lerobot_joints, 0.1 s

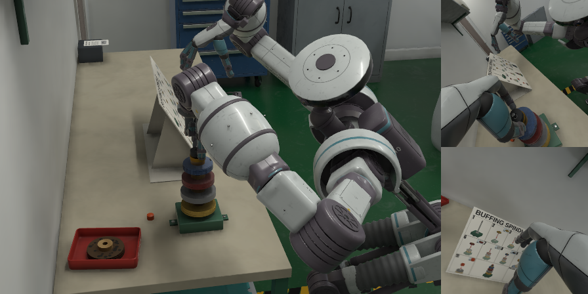R joints 156 43 -57 121 92 -115 75, 590 -119 287, 0 0 -100, 100 0 0, 119, tips 21 -14 152, 30 130 154, 6 130 154. L joints 2 107 79 113 134 -82 -25, 572 285 232, 0 0 -100, -29 96 0, 22, tips 27 -28 153, 22 -86 155, 9 -56 78. Torso joints 127. Camera 388 1635 961, 8 -88 -47, -100 -9 0
{"right_j1.pos": 155.7, "right_j2.pos": 43.3, "right_j3.pos": -56.5, "right_j4.pos": 121.5, "right_j5.pos": 91.8, "right_j6.pos": -115.0, "right_j7.pos": 75.3, "right_grip.pos": 100, "right_thumb_x.pos": 21.3, "right_thumb_y.pos": -13.5, "right_thumb_z.pos": 151.9, "right_index_x.pos": 29.9, "right_index_y.pos": 129.6, "right_index_z.pos": 153.6, "right_middle_x.pos": 5.7, "right_middle_y.pos": 130.1, "right_middle_z.pos": 154.5, "left_j1.pos": 2.2, "left_j2.pos": 107.0, "left_j3.pos": 78.8, "left_j4.pos": 113.5, "left_j5.pos": 134.5, "left_j6.pos": -82.3, "left_j7.pos": -24.7, "left_grip.pos": 18, "left_thumb_x.pos": 27.0, "left_thumb_y.pos": -28.4, "left_thumb_z.pos": 153.4, "left_index_x.pos": 22.4, "left_index_y.pos": -85.6, "left_index_z.pos": 154.9, "left_middle_x.pos": 8.9, "left_middle_y.pos": -55.7, "left_middle_z.pos": 78.4, "t1.pos": 127.1}

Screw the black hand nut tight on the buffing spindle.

{"right_j1.pos": 155.7, "right_j2.pos": 43.3, "right_j3.pos": -56.5, "right_j4.pos": 121.5, "right_j5.pos": 91.8, "right_j6.pos": -115.0, "right_j7.pos": 75.3, "right_grip.pos": 100, "right_thumb_x.pos": 21.3, "right_thumb_y.pos": -13.4, "right_thumb_z.pos": 152.0, "right_index_x.pos": 30.0, "right_index_y.pos": 129.5, "right_index_z.pos": 153.6, "right_middle_x.pos": 5.7, "right_middle_y.pos": 130.1, "right_middle_z.pos": 154.5, "left_j1.pos": 2.7, "left_j2.pos": 107.7, "left_j3.pos": 79.0, "left_j4.pos": 112.4, "left_j5.pos": 135.1, "left_j6.pos": -83.0, "left_j7.pos": -24.8, "left_grip.pos": 22, "left_thumb_x.pos": 27.0, "left_thumb_y.pos": -24.4, "left_thumb_z.pos": 153.4, "left_index_x.pos": 22.4, "left_index_y.pos": -89.6, "left_index_z.pos": 154.9, "left_middle_x.pos": 8.9, "left_middle_y.pos": -54.9, "left_middle_z.pos": 79.0, "t1.pos": 127.1}
